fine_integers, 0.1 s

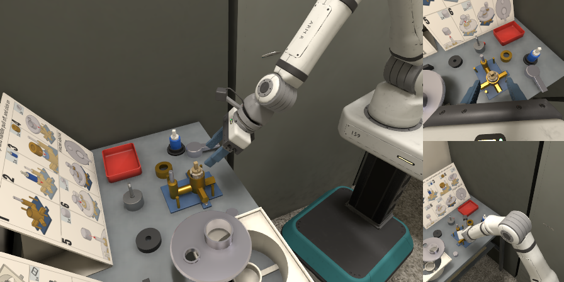R 643 -174 135, 49 -42 -76, -64 -77 1, 58. Base. Camera 975 290 633, -46 -63 -63, -80 60 -3
64307,-17398,13510,25839,-9242,9431,5846,0,0,0

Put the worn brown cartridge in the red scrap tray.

64086,-16807,13201,25627,-9092,9809,5846,-14,0,0
